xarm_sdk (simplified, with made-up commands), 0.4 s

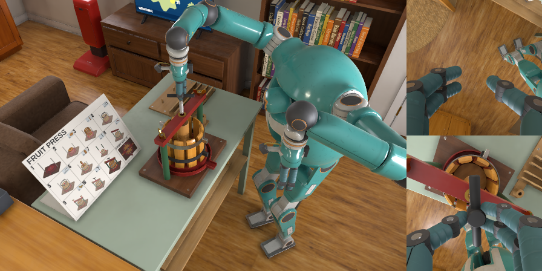R 498 -113 357, -3 -6 -100, -37 -93 7, 13, tips 0 -15 144, 12 16 146, -12 14 146. L 356 359 367, 1 0 -100, -47 -88 0, 32, tips 0 25 146, 12 -24 146, -12 -24 147. Base. Camera 781 816 1129, -26 -65 -71, -93 37 0
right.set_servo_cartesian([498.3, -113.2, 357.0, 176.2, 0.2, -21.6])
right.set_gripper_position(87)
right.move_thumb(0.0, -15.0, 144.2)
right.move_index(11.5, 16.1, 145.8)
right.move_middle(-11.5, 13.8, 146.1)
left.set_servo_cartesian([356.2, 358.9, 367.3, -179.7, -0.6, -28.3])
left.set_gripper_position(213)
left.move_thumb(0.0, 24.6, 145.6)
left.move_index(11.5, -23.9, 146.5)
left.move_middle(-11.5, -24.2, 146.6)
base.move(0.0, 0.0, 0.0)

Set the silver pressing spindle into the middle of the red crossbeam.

right.set_servo_cartesian([497.9, -111.8, 353.6, 176.1, 0.1, -21.6])
right.set_gripper_position(1)
right.move_thumb(0.0, 9.5, 131.0)
right.move_index(11.5, -3.8, 136.9)
right.move_middle(-11.5, -7.1, 136.2)
left.set_servo_cartesian([356.0, 358.9, 367.3, -179.7, -0.7, -28.4])
left.set_gripper_position(216)
left.move_thumb(0.0, 24.9, 145.6)
left.move_index(11.5, -24.3, 146.6)
left.move_middle(-11.5, -24.3, 146.6)
